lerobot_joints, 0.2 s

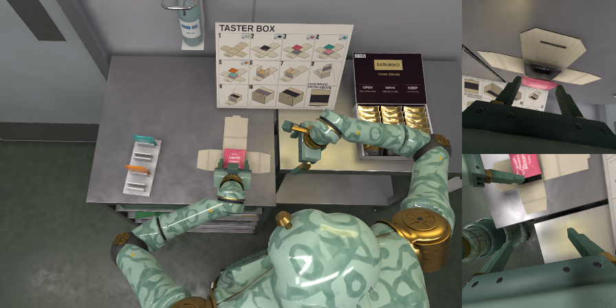R joints 55 50 -56 127 -146 109 145, 395 -171 961, 11 23 -97, 91 -41 0, 110. L joints 56 27 -87 117 31 -86 -85, 452 8 895, 67 -31 -67, 42 91 1, 69. Torso joints 352. Base. Camera 117 144 1934, 33 -13 -93, -35 -94 0
{"right_j1.pos": 54.9, "right_j2.pos": 50.2, "right_j3.pos": -56.2, "right_j4.pos": 126.7, "right_j5.pos": -145.9, "right_j6.pos": 108.9, "right_j7.pos": 145.4, "right_grip.pos": 100, "left_j1.pos": 55.6, "left_j2.pos": 27.3, "left_j3.pos": -87.2, "left_j4.pos": 117.2, "left_j5.pos": 31.3, "left_j6.pos": -85.7, "left_j7.pos": -85.2, "left_grip.pos": 63, "t1.pos": 352.5, "forward.pos": 0.0, "left.pos": 0.0, "turn_left.pos": 0.0}

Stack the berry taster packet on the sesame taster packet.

{"right_j1.pos": 54.9, "right_j2.pos": 50.2, "right_j3.pos": -56.2, "right_j4.pos": 126.7, "right_j5.pos": -145.9, "right_j6.pos": 108.9, "right_j7.pos": 145.4, "right_grip.pos": 100, "left_j1.pos": 54.8, "left_j2.pos": 27.2, "left_j3.pos": -88.0, "left_j4.pos": 115.3, "left_j5.pos": 28.9, "left_j6.pos": -83.3, "left_j7.pos": -85.4, "left_grip.pos": 61, "t1.pos": 352.5, "forward.pos": 0.0, "left.pos": 0.1, "turn_left.pos": 0.0}
